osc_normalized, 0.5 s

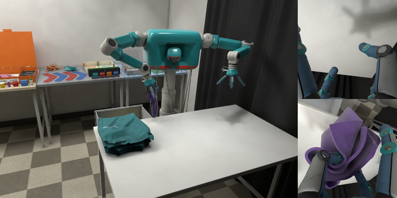R 242 -177 1011, 6 39 -92, 15 91 39, 5, tips 0 -10 120, 76 0 122, 0 8 119, -83 0 119. L 364 371 1103, 13 2 -99, -91 39 -11, 60, tips 0 37 123, 96 0 109, 0 -37 123, -90 0 114. Base. Camera 1773 -472 1615, -91 15 -39, 15 99 3

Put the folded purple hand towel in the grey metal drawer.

[-0.144, -0.259, -0.021, 0.076, 0.000, 0.293, 1.00, 0.000, 0.000, 0.000, 0.000, 0.000, 0.000, 0.000, 0.000, 0.000, 0.000, 0.000, 0.000, 0.000, 0.000, 0.000, 0.000, 0.000, 0.000, 0.04, 0.000, 0.000, 0.000, 0.000, 0.000, 0.000, 0.000, 0.000, 0.000, 0.000, 0.000, 0.000, 0.000, 0.000, 0.000]
